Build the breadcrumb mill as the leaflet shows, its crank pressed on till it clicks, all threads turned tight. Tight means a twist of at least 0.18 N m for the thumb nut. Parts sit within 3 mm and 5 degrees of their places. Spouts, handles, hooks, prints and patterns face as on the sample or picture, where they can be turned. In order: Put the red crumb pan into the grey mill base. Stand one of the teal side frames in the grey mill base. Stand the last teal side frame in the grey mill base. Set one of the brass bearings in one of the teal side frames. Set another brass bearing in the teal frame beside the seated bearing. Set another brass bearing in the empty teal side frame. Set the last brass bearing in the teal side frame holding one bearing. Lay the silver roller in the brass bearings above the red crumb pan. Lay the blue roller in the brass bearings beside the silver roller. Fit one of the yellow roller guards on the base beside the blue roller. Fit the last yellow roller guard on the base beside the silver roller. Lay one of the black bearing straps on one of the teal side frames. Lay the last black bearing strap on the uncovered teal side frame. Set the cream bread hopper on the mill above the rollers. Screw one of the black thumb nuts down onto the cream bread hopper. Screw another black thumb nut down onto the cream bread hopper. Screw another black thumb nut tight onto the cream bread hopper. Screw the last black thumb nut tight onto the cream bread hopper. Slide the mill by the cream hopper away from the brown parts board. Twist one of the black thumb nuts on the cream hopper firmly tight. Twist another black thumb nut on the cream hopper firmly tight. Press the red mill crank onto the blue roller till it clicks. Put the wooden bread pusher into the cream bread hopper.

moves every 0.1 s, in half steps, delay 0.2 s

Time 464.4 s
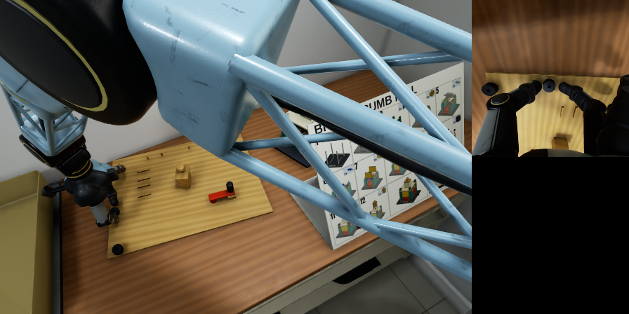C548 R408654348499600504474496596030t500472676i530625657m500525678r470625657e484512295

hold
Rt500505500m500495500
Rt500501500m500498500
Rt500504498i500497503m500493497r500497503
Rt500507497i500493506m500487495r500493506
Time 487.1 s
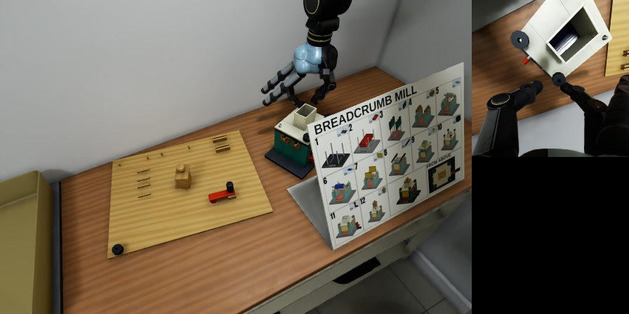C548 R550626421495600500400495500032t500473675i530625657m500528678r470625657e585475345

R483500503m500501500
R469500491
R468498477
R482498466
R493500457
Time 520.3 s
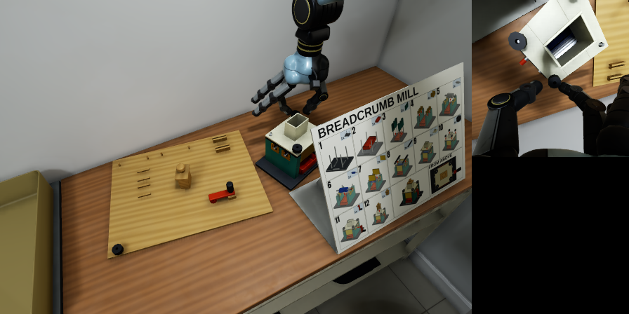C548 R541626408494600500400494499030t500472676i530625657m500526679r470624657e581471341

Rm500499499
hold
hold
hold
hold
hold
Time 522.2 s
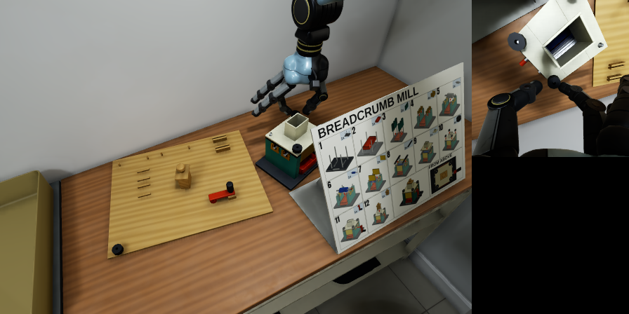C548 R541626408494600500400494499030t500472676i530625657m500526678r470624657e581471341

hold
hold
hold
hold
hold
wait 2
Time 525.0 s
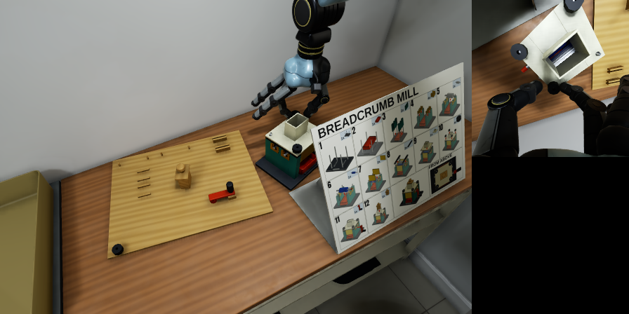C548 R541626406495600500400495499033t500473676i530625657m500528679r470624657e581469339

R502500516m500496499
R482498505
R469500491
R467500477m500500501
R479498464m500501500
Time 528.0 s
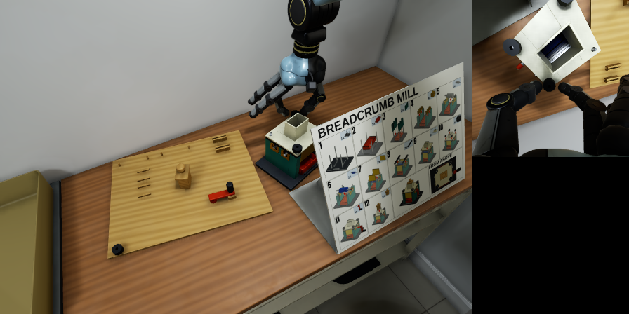C548 R539626407495600500400495500030t500472676i530625657m500526678r470624657e580470340

R493500466
R488500462t500503500
R482500470t500504500
R496500483t500505500
R516498494
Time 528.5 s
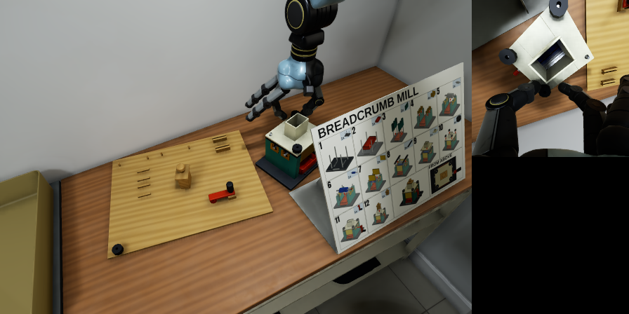C548 R536626402494600500400494500033t500470676i530625657m500526678r470624657e578469338

R532498507t500504499
R534500522t500500499
R521502536t500499500
R510500542
R511500540
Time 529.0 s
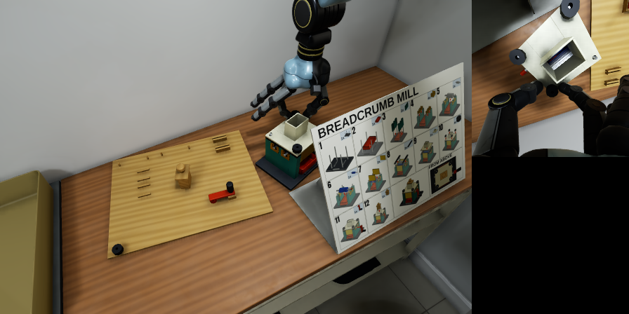C548 R541626404494600500400494500030t500474676i530625657m500527678r470624657e581468338

R516500529t500499500m500496500
R502500514m500496500
R481498505
R467500490
R468500477m500501500
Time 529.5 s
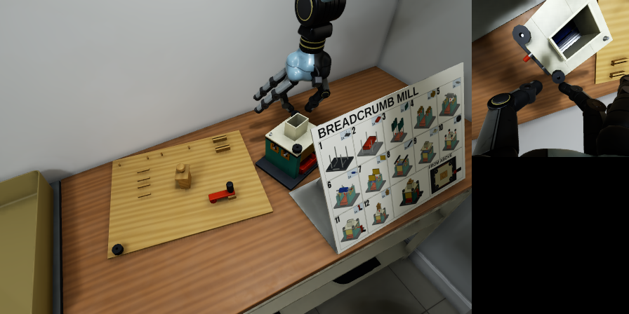C548 R542626411494600500400494500030t500472676i530625657m500525678r470624657e583472342

R480498465m500501500
R492498459
R487500459
R483500469t500504499
R496500483
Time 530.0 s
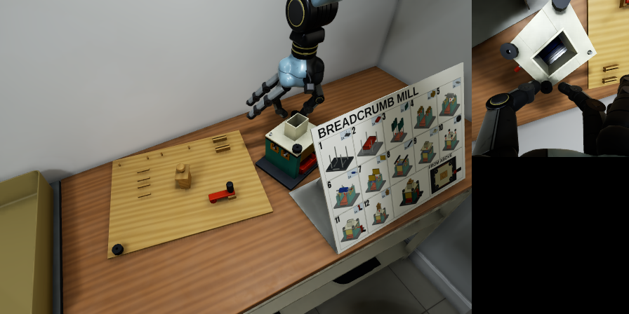C548 R537626404495600500400495501033t500469676i530625657m500525678r470624657e579469339

R518500495t500504499
R533500510
R533500523t500501500
R520500535t500499500
R508500541
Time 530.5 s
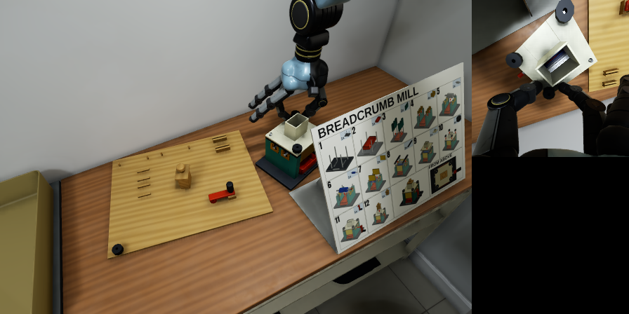C548 R540626402494600500400494500029t500473675i530625657m500525678r470624657e580467338

R511500540
R516502529
R502500514m500497499
R482498505m500497499
R467500490
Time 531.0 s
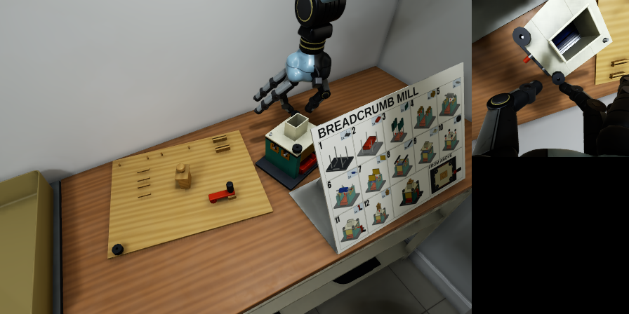C548 R543626411494600499400494500031t500472676i530625657m500527678r470624657e583472342

R467500477m500499500
R479498464m500501500
R492498459
R489500460t500503500
R483500469
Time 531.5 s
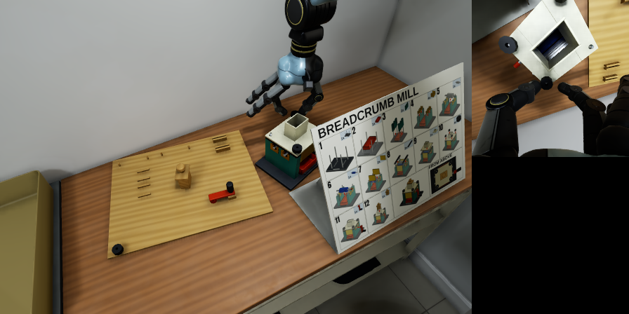C548 R537626406495600500400495500032t500469676i530625657m500525678r470624657e579470340

R496500483t500504499
R518500495
R533500510
R533500523t500500501
R521500536t500499500
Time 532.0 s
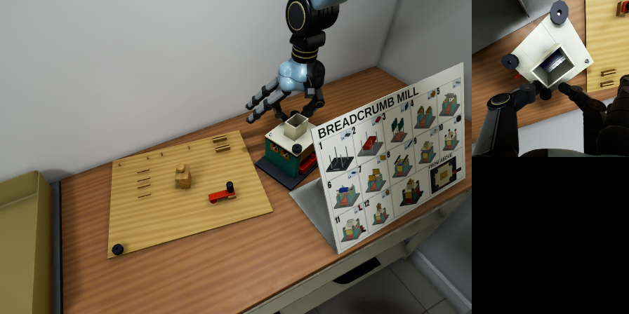C548 R539626401494600500400494500030t500473675i530625657m500526678r470624657e580468338

R508500541
R512500538m500497500
R516502529m500495499
R501500512
R480498496m500495499
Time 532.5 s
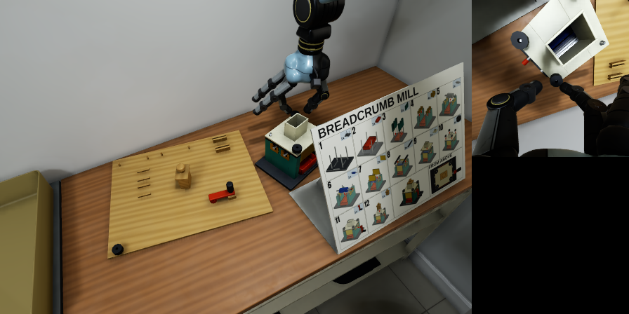C548 R542626410494600500400494500033t500472676i530625657m500528679r470624657e582471341

R475498478
R485500469m500499500
R494500478m500501500
hold
hold
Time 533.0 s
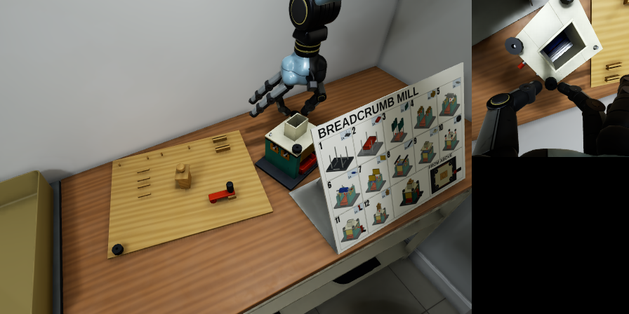C548 R539626406495600500400495500029t500472675i530625657m500524678r470624657e581470340

hold
hold
R497500501
R494500504501498498500
R489498510
R484498511
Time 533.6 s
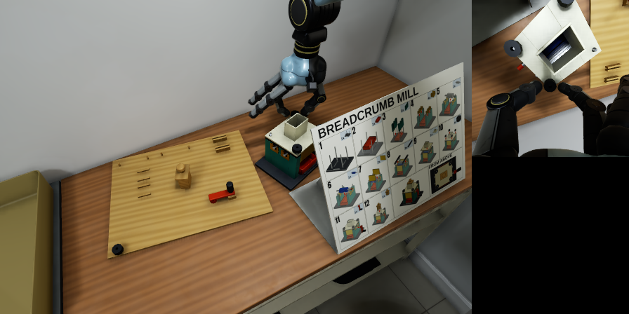C548 R539626406495600500400495500030t500472675i530625657m500525678r470624657e580470340

R490500489
R495500467t500502500
R488500462t500503500
R482500470t500504500
R495500482
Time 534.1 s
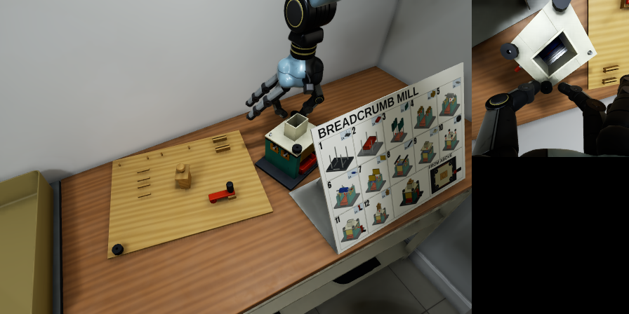C548 R537626404495600500400495500033t500469676i530625657m500525678r470624657e578469339

R516500494t500504499
R532500507t500504499
R534500522t500501500
R520500535t500499500
R508500541
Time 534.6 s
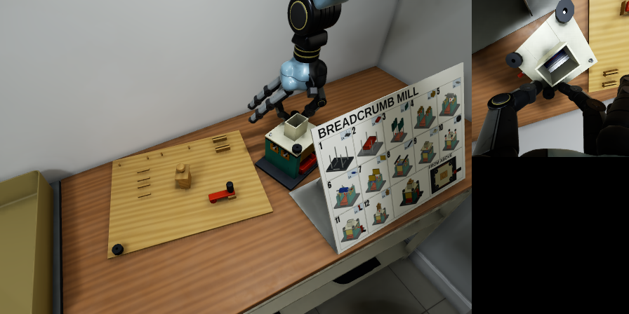C548 R540626403495600500400495499028t500474676i530625657m500525678r470624657e580468338

R511500540
R516500529m500497500
R504500515
R482500505m500497500
R467500490
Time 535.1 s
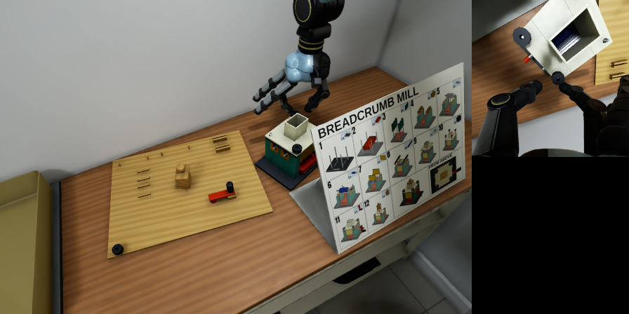C548 R543626411495600500400495499032t500472676i530625657m500527678r470624657e582471341

R467500477m500500499
R479498464m500501500
R492498459
R487500459
R483500469t500503499
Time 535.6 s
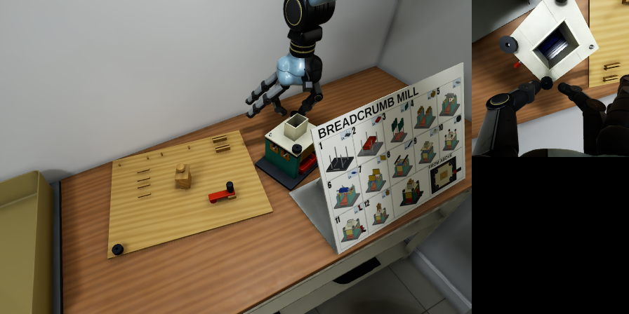C548 R537626406495600500400495500032t500470676i530625657m500525678r470624657e578470340

R496500483t500504499
R518500495
R533500510
R533500523t500501500
R520500535t500499500
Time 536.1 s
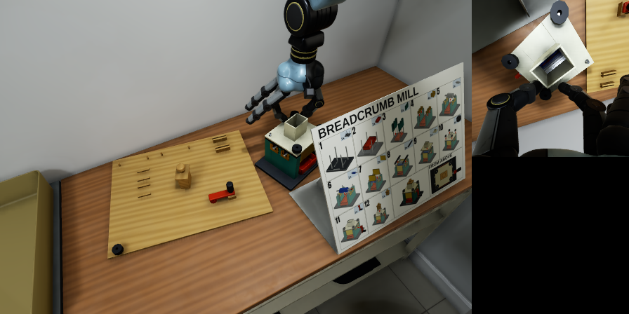C548 R537626401495600500400495499030t500472676i530625657m500526678r470624657e578467337

R508500541
R512500538m500497499
R516500529m500496499
R502500514m500495499
R482500505
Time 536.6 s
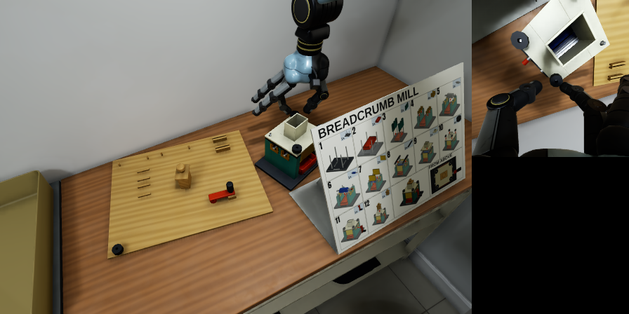C548 R542626410495600500400495499033t500472676i530625657m500528679r470624657e582471341

R469500491
R468500477m500501500
R479498464m500501500
R492498459
R489500460t500502500
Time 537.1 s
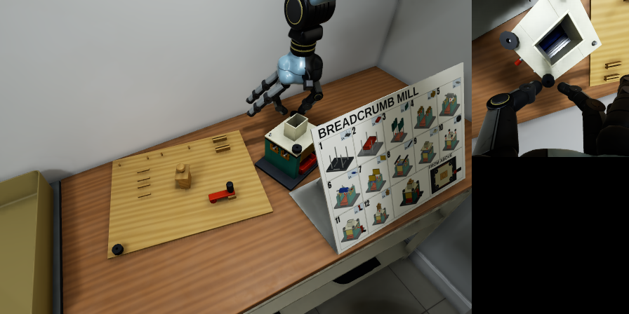C548 R537626407495600500400495500032t500470676i530625657m500525678r470624657e578470340

R482500470t500503500
R496500483t500503500
R518500495t500503500
R533500510
R533500523t500501500
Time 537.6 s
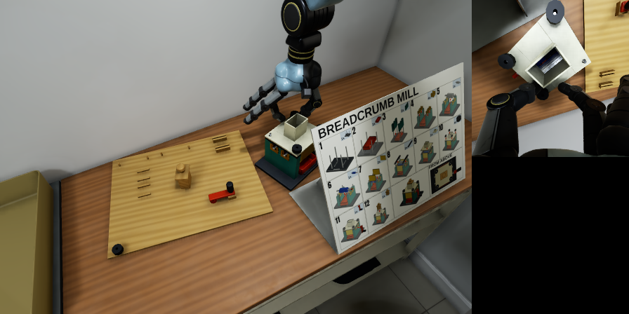C548 R536626400495600500400495499030t500472676i530625657m500525678r470624657e578467337

R520500535
R508500541t500499500
R511500540
R516502529
R501500512m500496499
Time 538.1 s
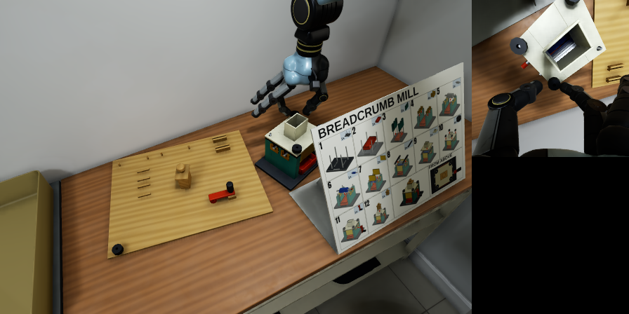C548 R541626408495600500400495499033t500473676i530625657m500529679r470624657e581470340

R482498496
R477498479
R483500469500498500500m500500501
R493500477500486500500m500501501
R497500492500472500500m500501500
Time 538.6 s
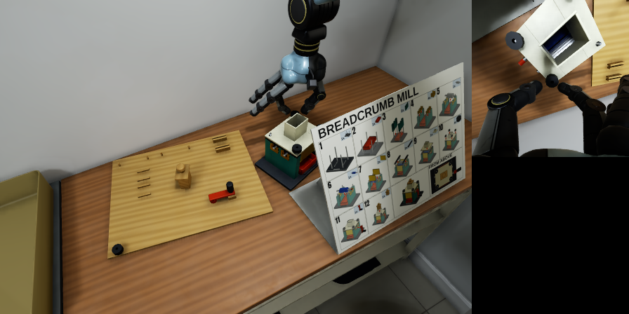C548 R539626408495600500400495499029t500472676i530625657m500525678r470624657e580471341

R498500499500466500500
R500500500500466500500
R500500500500468500500
R500500500499470502500
R500500500499480502500
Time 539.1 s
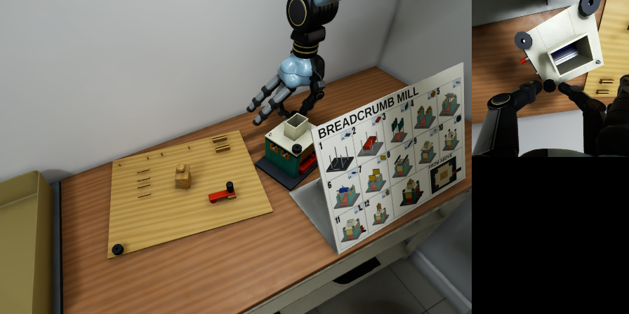C548 R538626406495600499404495473030t500472676i530625657m500526678r470624657e583471341

hold
hold
hold
hold
Rt500504500m500497500
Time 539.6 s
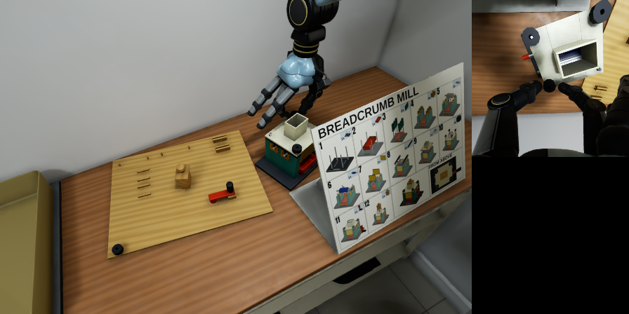C548 R538626406495600498408494462030t500472676i530625657m500526678r470624657e586472342

Rt500506500m500495500
hold
Rt500500499m500495500
Rt500499499m500495500
Rt500507497i500499501m500492497r500499501
Rt500519493i500494505m500478490r500494505
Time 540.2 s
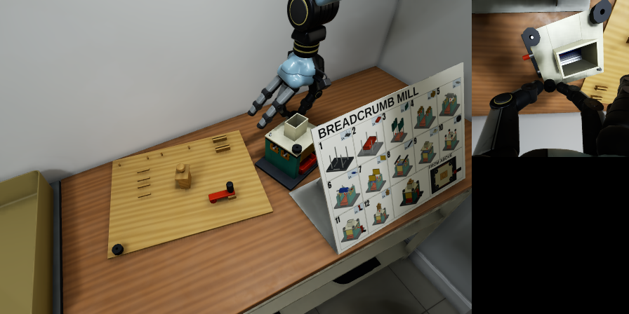C548 R539626406495600498408494462024t500474676i530625657m500521678r470624657e586472342

Rt500529488i500493506m500465481r500493506
Rt500530487i500492506m500462479r500492506
Ri500492506r500492506
Ri500492506r500492506
Ri500492505r500492505
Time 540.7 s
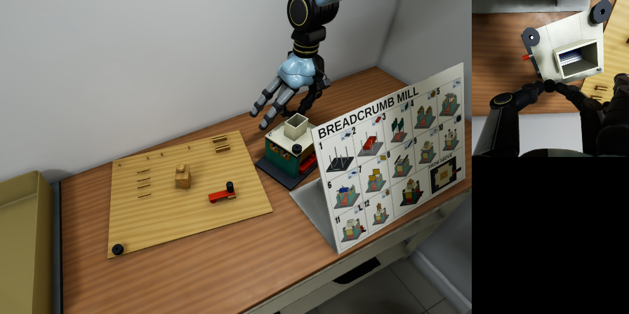C548 R539626406495600498408494462019t500477675i530617663m500519677r470617663e586472342

Ri500492505r500492505
R498498499501508498500i500492505r500492505
R498498499500522500500i500492505r500492505
R498498499500532500500i500492505r500492505
R500498500500536500500i500493504r500492504
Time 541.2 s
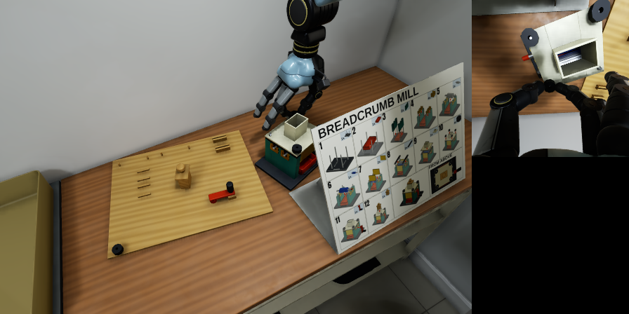C548 R538626406495600498405495469019t500477675i530604672m500519677r470604672e585471342

R500498500500536500500
R500498500500536500500
R500498500500536500500i500498500m500462479r500497501
R500498500500536500500
R500498500500536500500t500527488i500498500
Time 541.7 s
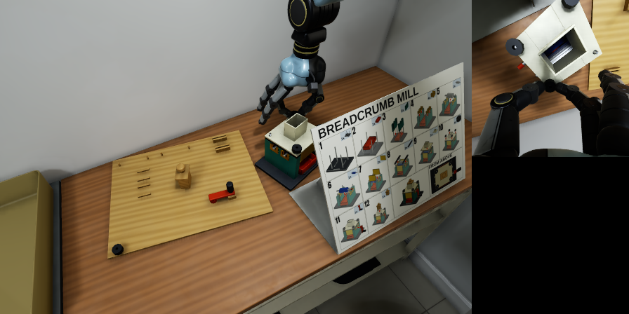C548 R538626406495600500400495499018t500478675i530598676m500519677r470596676e581470340

R500498500500536500500
R500498500501536498500
R500498500501536498500
R500498500500536500500
R500498500500536500500
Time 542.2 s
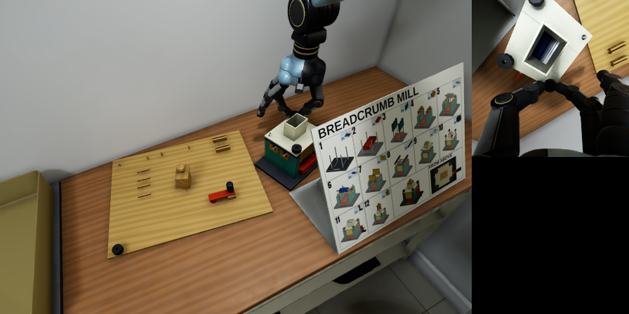C548 R538626406495600502406495535017t500478675i530595676m500519677r470594676e574468337

R500500500500536500500
R500500500500536500500
R500500500500536500500
R500500500500536500500
R500500500500536500500
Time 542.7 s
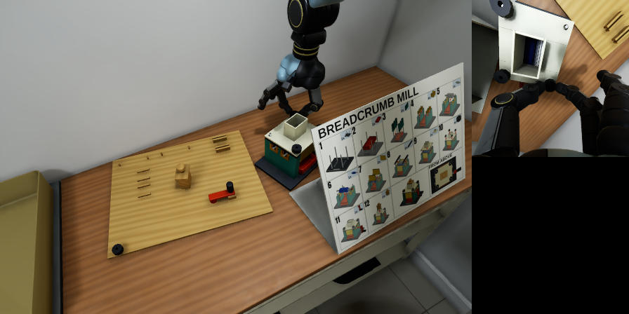C548 R539626406496600503421495561017t500479675i530595676m500519677r470594676e570467336

R500500500500536500500
R500500500500528500500
hold
hold
Rt500520492m500471486
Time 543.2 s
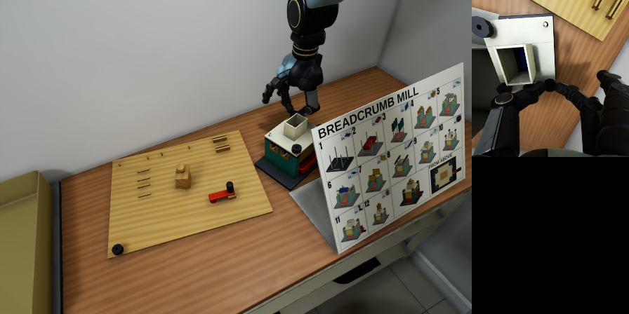C548 R539626406497600505442494581016t500479675i530595676m500518677r470594676e565467334

Rt500507498m500489497
Rt500499500m500500501
Rm500501500
Rt500500499
Rt500500499m500500499
Rt500498500i500502499m500502500r500502499
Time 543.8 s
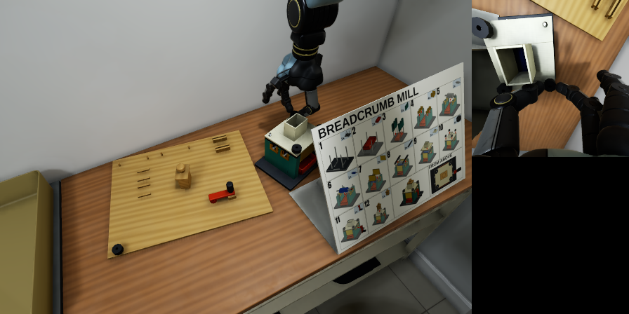C548 R539626406497600505442494581021t500476676i530595676m500521677r470594676e565467333

Rm500502500
R500500500500498500500t500498500m500502500
R500502500499484497500
R499502502499470497500i500507497r500507497
R499502502500464500500i500514492m500501500r500515492
R500502500500462500500i500517490m500501501r500517490
R501502498500462500500t500499501i500514491r500516490e516502507
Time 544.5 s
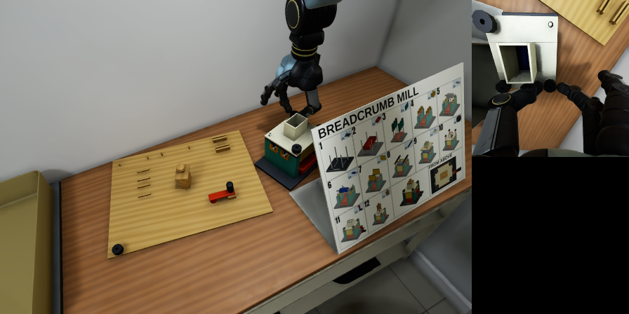C548 R538626406497600504433496574025t500474675i530598674m500523677r470597675e565467334

R498500499500464500500i500510493m500501501r500512491
R500500500500478500500i500507495
Ri500505496
Ri500503498r500502499
R502502501500500500500
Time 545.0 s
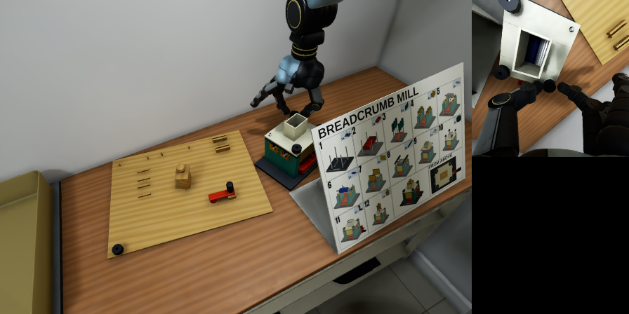C548 R538626406496600503413495550028t500473676i530617663m500524678r470618662e570468336

hold
Rt500501500i500505496m500499500r500504497
Rt500504500m500496500
Rt500505500m500494500
Rt500505500
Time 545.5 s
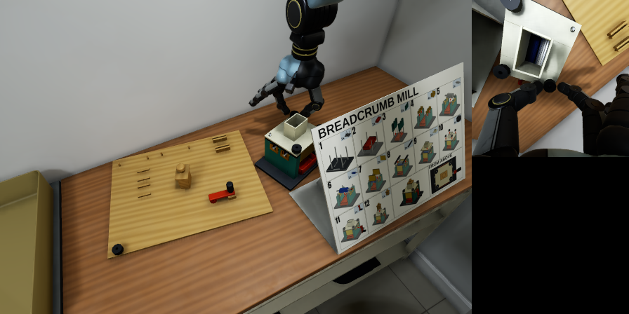C548 R538626406496600502413496549027t500474676i530622659m500524678r470623659e570468336

Rt500501499m500498499
Rt500512495i500496504m500481492r500499501
Rt500523490i500493506m500465482r500496504
R500500500t500530486i500493506m500457475r500492507
Ri500492506m500458476r500491507
Ri500492506r500492506
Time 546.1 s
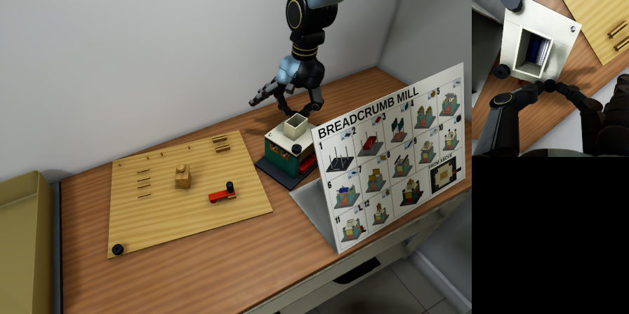C548 R538626406497600502413496550019t500477675i530619662m500520677r470619662e570468336

Ri500492506r500492506
Ri500492505r500492505
Ri500492505
Ri500492505r500497502
Ri500492505r500495502
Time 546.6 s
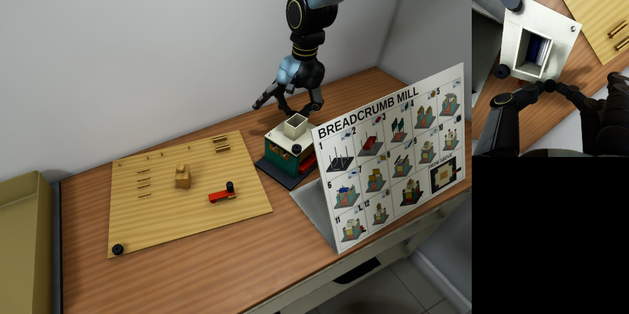C548 R539626406496600503413496550019t500478675i530609669m500520677r470608670e570468336

R498498499500502500500
R498498499500508500500
R498498499500514500500r500494503
R498498499500516500500r500493503
R498498499500516500500
